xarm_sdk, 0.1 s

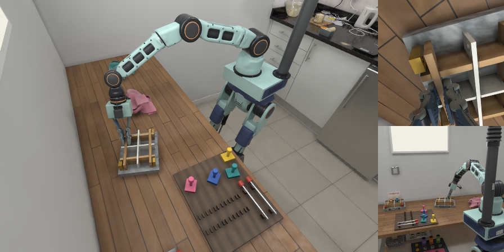R 730 -55 66, 18 34 -92, -88 47 0, 9. Camera 855 566 765, -42 -55 -72, -80 60 2
arm.set_servo_cartesian([729.5, -54.7, 66.0, 179.9, 22.4, -118.1])
arm.set_gripper_position(54)

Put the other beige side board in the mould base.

arm.set_servo_cartesian([729.4, -54.8, 65.3, 179.9, 22.5, -118.1])
arm.set_gripper_position(123)
